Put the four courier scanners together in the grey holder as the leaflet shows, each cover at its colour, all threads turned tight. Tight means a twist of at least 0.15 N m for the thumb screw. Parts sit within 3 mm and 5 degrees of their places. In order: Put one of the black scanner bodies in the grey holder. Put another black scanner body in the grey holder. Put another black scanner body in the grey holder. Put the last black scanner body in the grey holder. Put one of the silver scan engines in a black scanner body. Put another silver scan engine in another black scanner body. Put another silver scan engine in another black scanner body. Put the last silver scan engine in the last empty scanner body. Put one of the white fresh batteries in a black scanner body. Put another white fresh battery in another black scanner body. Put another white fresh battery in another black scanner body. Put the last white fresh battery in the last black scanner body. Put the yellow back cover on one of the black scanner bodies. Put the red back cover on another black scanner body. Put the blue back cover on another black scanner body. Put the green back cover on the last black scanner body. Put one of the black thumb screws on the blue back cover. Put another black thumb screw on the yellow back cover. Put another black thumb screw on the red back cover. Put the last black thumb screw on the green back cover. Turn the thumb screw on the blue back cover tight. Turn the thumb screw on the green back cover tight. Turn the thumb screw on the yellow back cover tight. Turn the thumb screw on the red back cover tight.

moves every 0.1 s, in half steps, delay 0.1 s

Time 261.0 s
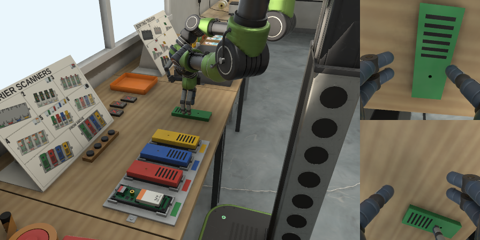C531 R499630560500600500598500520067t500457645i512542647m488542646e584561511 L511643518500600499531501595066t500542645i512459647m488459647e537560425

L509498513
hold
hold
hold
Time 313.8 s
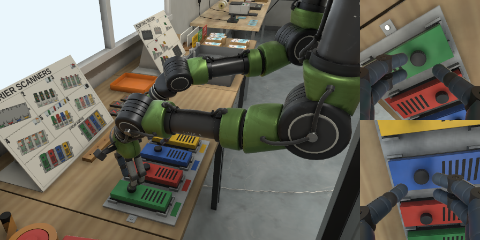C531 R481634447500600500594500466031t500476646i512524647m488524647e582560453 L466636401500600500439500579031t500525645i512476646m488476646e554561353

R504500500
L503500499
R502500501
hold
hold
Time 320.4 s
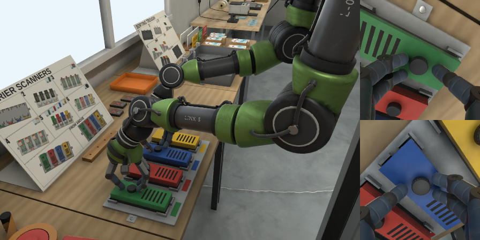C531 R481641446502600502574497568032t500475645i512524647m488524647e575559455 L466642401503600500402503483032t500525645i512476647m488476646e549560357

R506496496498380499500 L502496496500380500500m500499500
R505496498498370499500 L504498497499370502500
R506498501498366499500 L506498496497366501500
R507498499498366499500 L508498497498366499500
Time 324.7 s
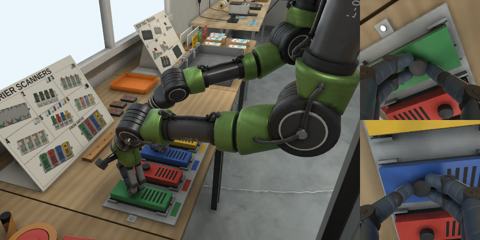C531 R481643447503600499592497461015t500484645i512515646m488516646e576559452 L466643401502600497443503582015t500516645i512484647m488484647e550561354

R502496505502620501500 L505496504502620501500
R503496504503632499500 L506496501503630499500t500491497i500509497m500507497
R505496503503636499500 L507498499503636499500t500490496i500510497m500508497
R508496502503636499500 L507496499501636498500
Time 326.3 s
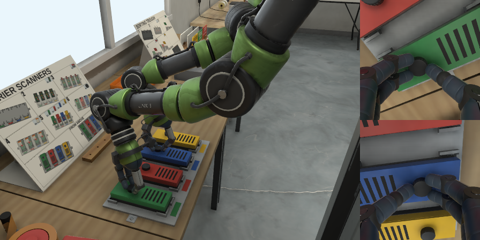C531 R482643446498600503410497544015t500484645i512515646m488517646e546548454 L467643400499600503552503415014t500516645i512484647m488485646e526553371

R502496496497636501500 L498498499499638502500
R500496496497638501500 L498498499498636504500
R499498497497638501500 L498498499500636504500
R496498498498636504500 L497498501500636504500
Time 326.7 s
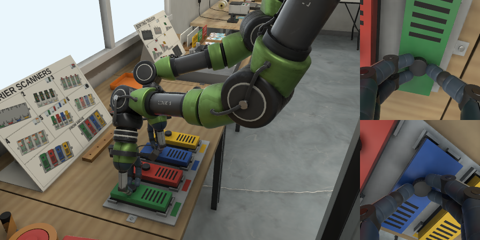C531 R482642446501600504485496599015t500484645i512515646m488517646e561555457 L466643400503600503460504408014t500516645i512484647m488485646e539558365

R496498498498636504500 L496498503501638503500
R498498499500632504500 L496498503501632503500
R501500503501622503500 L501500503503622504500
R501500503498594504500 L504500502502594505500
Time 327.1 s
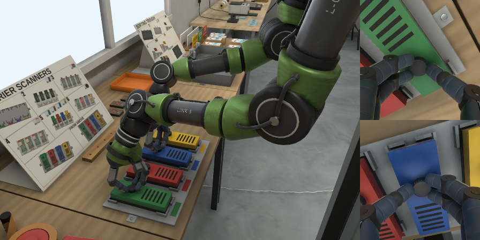C531 R481642446503600503555496583015t500484645i512515646m488517646e571558456 L466643401505600501409505460014t500516645i512484647m488485646e546560359

R502500501498552504500 L502498501502554505500
L502498501
hold
hold
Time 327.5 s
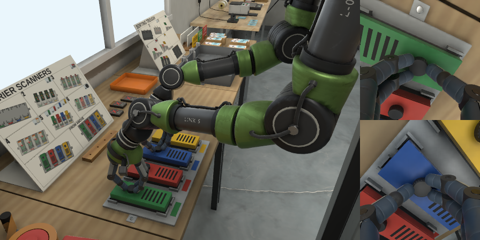C531 R481643446503600501584497554015t500484645i512515646m488517646e577559455 L466643401503600499400503501014t500516645i512484646m488485646e551561356

R503498499502502501500t500507497i500494498m500494498 Lt500492497i500507498m500506498
Rt500502499i500498499m500498499 Lt500497499i500502499m500502499
Rt500499500i500501500m500501500 Lt500501500i500499500m500499500
R502498501t500498500i500502500m500502500 Lt500502500i500498500m500498500
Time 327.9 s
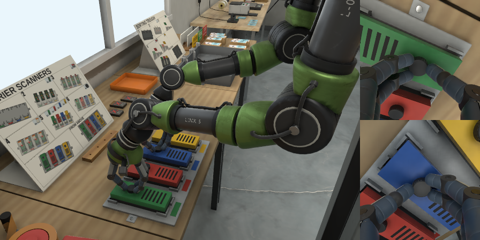C531 R481643446503600502585497553016t500483645i512515646m488517646e577559455 L466643401503600500400503501015t500516645i512484647m488485646e551561355

R502496501t500497500i500503500m500504500 L502496501t500503500i500497500m500497500
R502494501500494500500t500497500i500504500m500505500 L502494501500496500500t500504500i500496500m500496500
R501490498500466500500t500494500i500507500m500505500 L501490498500468500500t500507500i500493500m500493500
R500490496500434500500m500504500 L497490496500434500500i500495500
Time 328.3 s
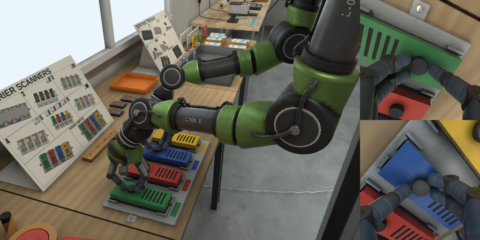C531 R481642446503600502581497558026t500478645i512520646m488522646e576559455 L466642401503600500400503495026t500522645i512478647m488479647e551561356

R500492496498402499500 L497492496500400500500
R504496495498380499500i500502500 L502496496498380499500
R505496498498370499500 L504498497498370499500
R507498499498366499500 L506498496498366499500
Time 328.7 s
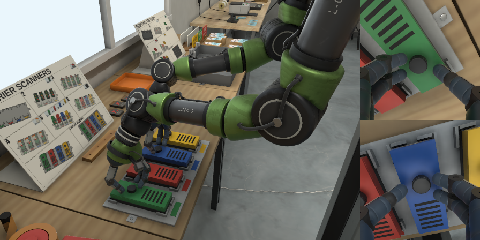C531 R481641445501600503535497594032t500475645i512524646m488524646e570558456 L466642400503600502420504440033t500525645i512476647m488476647e546560360

R507498499498366499500 L506498496497366501500
R507498499498366499500 L508498497498366499500
R506498501499366497500 L508498497498366499500
R505498503501366498500 L507498499499366497500
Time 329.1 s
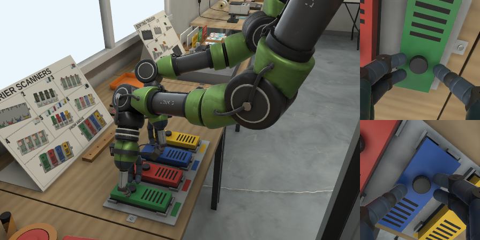C531 R482641446498600502454497588032t500475645i512524646m488524646e557554457 L466642400499600503492503400033t500525645i512475647m488476647e536557367

R505498504501366498500 L506498501499366497500
R505498503501366498500 L505498503499366497500
R505496504501366498500 L506498501501366498500
R505496504503364499500 L505498503501366498500
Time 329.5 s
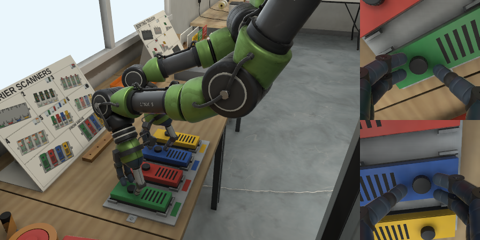C531 R482642446497600499403497524032t500475645i512524646m488524646e546548454 L467642400497600501569503428033t500525645i512475647m488476647e526553371

R505498504503364499500 L507498503501366498500
R502498505503366499500 L505496504501366498500
R500498504502366501500 L505498504503366499500
R500496504502366501500 L503498504503364499500
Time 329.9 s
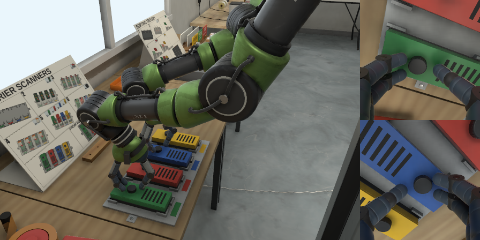C531 R482641447499600497424497435032t500475645i512524646m488524646e548549448 L467642401497600498599503514033t500525645i512475647m488476647e525554366

R498498504502364501500 L500498504502364501500
R498498504503366504500 L500498504502366501500
R497498501501366503500 L498498504502366501500
R497498501501366503500 L498498504501366503500
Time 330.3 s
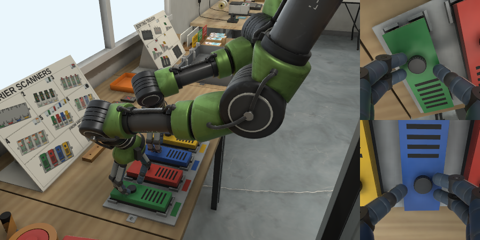C531 R482641447501600496488496401032t500475645i512524646m488524646e557553448 L467642402499600497563503577033t500525645i512475647m488476647e532557361

R496498500501364503500 L496498503501366503500
R496500500500366504500 L496498503501366503500
R496500498498372504500 L496500500501372503500
R497502496498384504500 L496500498500384504500
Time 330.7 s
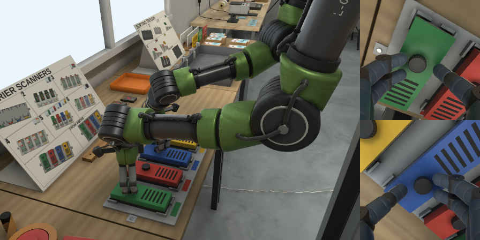C531 R481641447504600498566496425032t500475645i512524646m488524646e570558450 L467641402503600496484504599033t500525645i512475647m488476647e544560356

R500504496500416504500 L499504497500416504500
R502508496500448504500 L501508498500448504500
R504508497498476504500 L501508498500474504500
R503504499 L501504498
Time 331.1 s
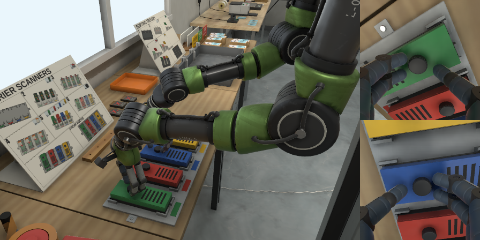C531 R481643447503600500594497467032t500475645i512524646m488524646e577559453 L466643402503600498438503578033t500525645i512475647m488476647e551561354

hold
hold
Rt500503500i500496500m500496500 Lt500496500i500505500m500504500
Rt500504500i500495500 Lt500495500m500505500
Rm500496500 Lt500495500i500506500m500505500
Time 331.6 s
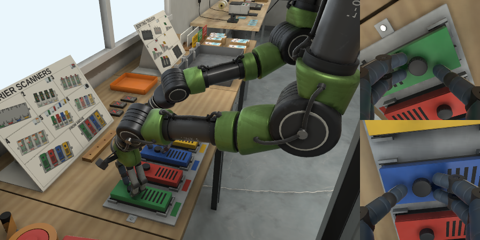C531 R481643447503600499595497468029t500476645i512523646m488523646e578560453 L466643401502600498437503578029t500524645i512478647m488477647e551561354

Rt500504500i500495500m500496500 Lt500495500i500506500m500505500
Rt500504500i500495500m500496500 Lt500495500i500506500m500505500
Rt500504500i500495500m500496500 Lt500495500i500501500m500505500
Rt500504500i500495500m500496500 Lt500495500m500505500
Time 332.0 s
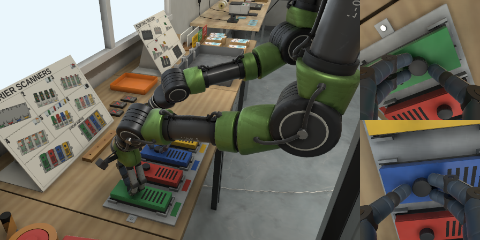C531 R481643447503600499595497468021t500481645i512518646m488519646e578560453 L466643401502600498437503578019t500518645i512482647m488482647e551561354

Rt500501500i500499500m500501500 Lt500498499i500504498m500502499
Rt500503499i500497499m500497499 Lt500495497i500508497m500504498
Rt500507498i500494498m500494498 Lt500493496i500509497m500506497
R502498501500506500500t500510496i500492497m500491497 L502498501500508500500t500493497i500508498
R501496503500538500500i500492497 L501496503500540500500
R497494505500578500500t500509496i500491497m500491497 L501494507500580500500
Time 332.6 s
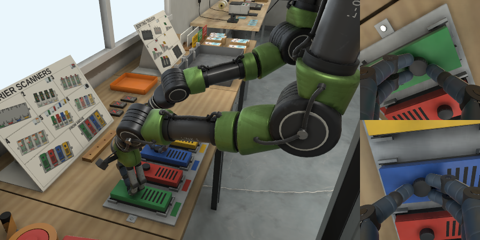C531 R481643447503600499594497467016t500484645i512515647m488517646e578560453 L466643401502600498438503578015t500516645i512484647m488484646e551561354

R499494506500610500500 L502494505501612498500
R503496504503628499500t500509497 L505496503501628498500t500492497i500508497
R505496503503634499500 L507496499503634499500t500491497i500509497m500506498
R505496503503636499500 L507496499503634499500t500490497i500510497m500507498
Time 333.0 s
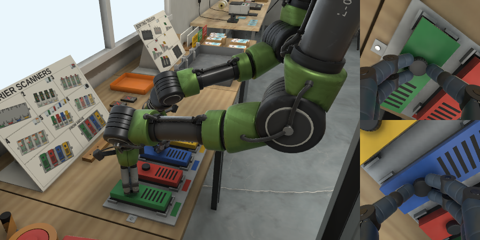C531 R481643447502600497559496420015t500484644i512515647m488517646e571558451 L467643402500600496494504600015t500516645i512483647m488485646e544560356

R508496502503636499500 L507496499501634498500
R508496502501636498500 L507498499499636497500
R508496502501636498500 L507498499499636497500
R506498501501636498500 L506498496499636497500
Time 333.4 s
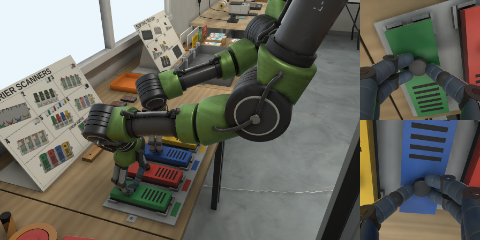C531 R482643447499600497478497402015t500484645i512515647m488517646e557553448 L467643401497600498571503571014t500516645i512483647m488484646e532557361

R507498499499636497500 L506496496499636497500
R505498498499636497500 L504498495498636499500
R506496496499636497500 L504498495498636499500
R506496496499636497500 L503498495498636499500
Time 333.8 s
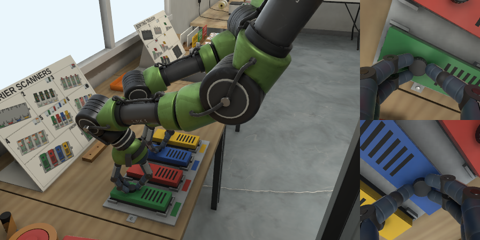C531 R482643447497600499412497452015t500484645i512515647m488517646e545547449 L467643401497600501600503493014t500515645i512483647m488484646e524553367

R506496496498636499500 L502496496496636500500
R506496496498636499500 L502496496497636501500
R504496495497636501500 L501496498497636501500
R503496495497636501500 L500496496497636501500
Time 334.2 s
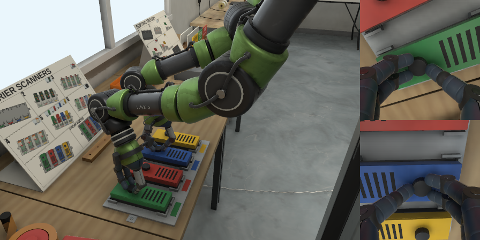C531 R482643446498600503410497544015t500484645i512515647m488516646e547548454 L467643400499600504552503415014t500515645i512483647m488484646e527553371

R502498496497636501500 L499496497498636504500
R501498498497636501500 L499498497498636504500
R499498497497636501500 L498498499498636504500
R499498497496636503500 L497498501498638504500
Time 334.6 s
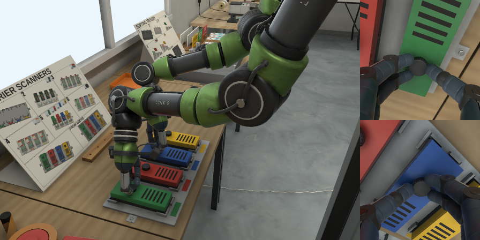C531 R482642446500600504464496593015t500484645i512515647m488516646e556553457 L466643400502600504480504402014t500516645i512484647m488484646e535556368

R497498496498638504500 L496498503501638503500
R496498498498636504500 L496498503501636503500
R497498501499626502500 L499498502501626503500
R501500503498610504500 L503500504502610505500
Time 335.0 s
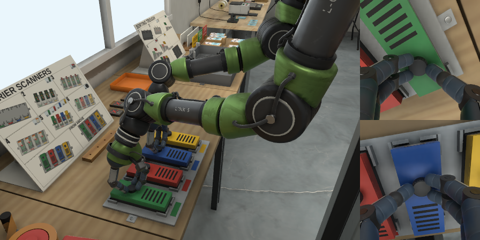C531 R481643446503600503547496588015t500484645i512515647m488516646e570558456 L466643401505600501413505451014t500516645i512484647m488485646e545560360

R501500503500574504500 L502500501502572505500
L502500501503536504500
hold
Lt500493497i500509497m500506498
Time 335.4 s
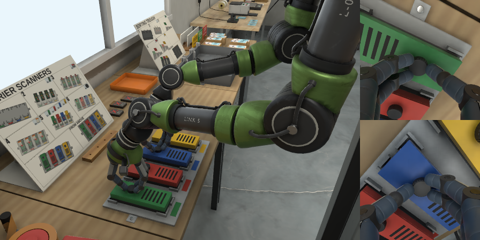C531 R481643446503600501584497554015t500484645i512514647m488516646e576559455 L466643401503600499400503500014t500516645i512484647m488485646e550561356

hold
R503498499t500507498i500494498m500494498 Lt500494498i500507498m500504498
R503498499500502500500t500502499i500498499m500498499 Lt500498499i500502499m500501499
Rt500499500i500501500m500501500 Lt500501500i500499500m500499500
R503498499500500500500t500498500i500502500m500502500 Lt500502500i500498500m500498500
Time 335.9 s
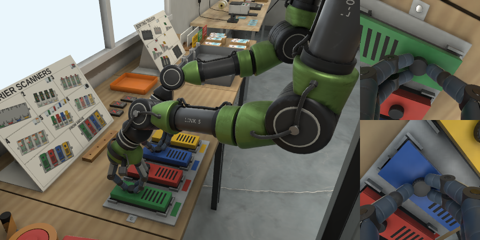C531 R481643446503600501585497553016t500483645i512515647m488517646e577559455 L466643401503600500400503501016t500517645i512483647m488484646e551561356

Rt500497500i500503500m500503500 L503498499t500503500i500497500m500497500
R502496501t500496500i500504500m500504500 L503496499t500504500i500496500m500496500
R502494501500496500500t500494500i500509500m500506500 L503494499500496500500t500507500i500493499m500493500
R501490498500468500500i500507500 L498490499500468500500
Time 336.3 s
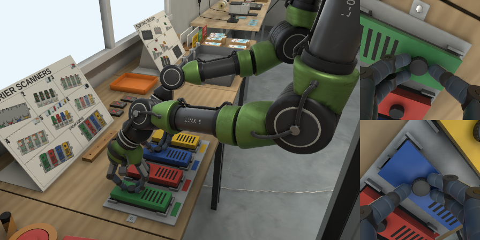C531 R481642446503600501584497554026t500478645i512520647m488521646e577559455 L466643401503600500400503500026t500522645i512478647m488479646e551561355

R500490496500434500500 L496490498500434500500i500497500
R500492496500400500500t500498500 L497492496500400500500
R504496497500380500500 L503496495498380499500
R505496498498370499500 L504496495497370501500
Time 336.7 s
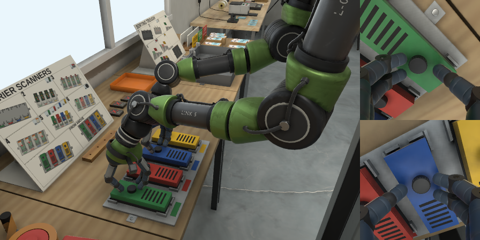C531 R481641446502600503554496584033t500475645i512525647m488524646e573559456 L466642400503600502409504458033t500525645i512475647m488476646e548560358

R507498499498366499500 L506498496497366501500
R507498499498366499500 L508498497498366499500
R507498499498366499500 L508498497498366499500
R506496501499366497500 L507498499499366497500
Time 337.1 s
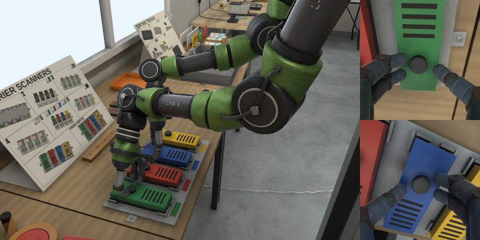C531 R482641446498600503473497596033t500474645i512525647m488524646e561555457 L466642400500600504471503404033t500525645i512475647m488475646e539558365

R506498501501366498500 L507498499499366497500
R505498503501366498500 L506498501499366497500
R505498504501366498500 L506498501499366497500
R504498506504366497500 L505498503499366497500
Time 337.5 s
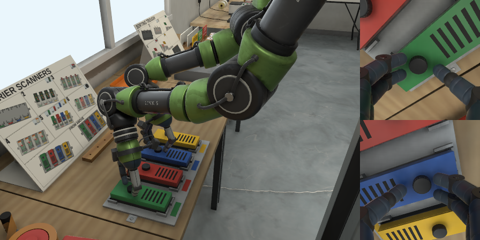C531 R482642446497600500406497534033t500474645i512525647m488524646e546548454 L467642400497600502561503421033t500525645i512475647m488475646e526553371

R505498504503364499500 L505498503501366498500
R505498504503364499500 L505498504501366498500
R502496505503366499500 L505496504503364499500
R500496504502366501500 L505496504503364499500
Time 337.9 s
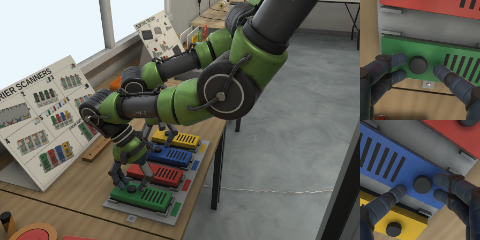C531 R482642447497600498408497461033t500474645i512525647m488524646e545547450 L467642401497600499598503483033t500525645i512475647m488475646e524553369

R500496504502366501500 L503498504503366499500
R500498504502364501500 L500498504502366501500
R498498504504366502500 L500498504502366501500
R497498501501366503500 L500498504502366501500
